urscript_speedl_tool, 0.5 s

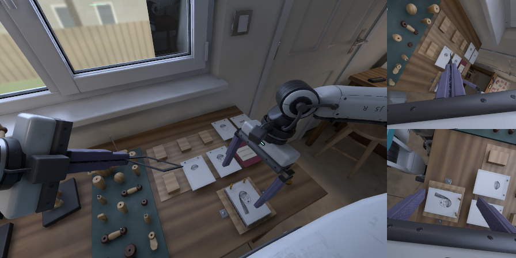R 136 426 223, -23 96 -15, -48 2 88, 128. L -158 294 206, 44 71 54, 19 -67 72, 2. Base. Camera 569, 0 70 71, 100 0 0

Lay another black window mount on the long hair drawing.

speedl(in_tool([0.146, 0.065, -0.082, 0.07, 0.78, -0.20]), a=5) # right
rq_move(0) # right
speedl(in_tool([-0.150, 0.010, 0.186, 0.00, -0.48, 0.80]), a=5) # left
rq_move(255) # left
set_base([0.000, 0.000, 0.000])
